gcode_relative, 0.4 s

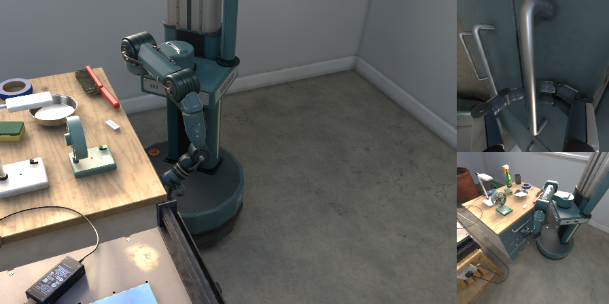R 449 89 41, 53 -52 -67, 48 -47 74, 17, tips 0 -18 108, 10 14 109, -10 14 109. Camera 1531 712 1227, -74 -25 -62, -35 93 5

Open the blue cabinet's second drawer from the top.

G91 G1 X1.2 Y-0.8 Z-1.5 A0.0 B0.0 C0.0 S4.1
M100 (thumb) 0.0 4.6 0.2
M100 (index) 0.0 -5.6 0.1
M100 (middle) 0.0 -5.6 0.1
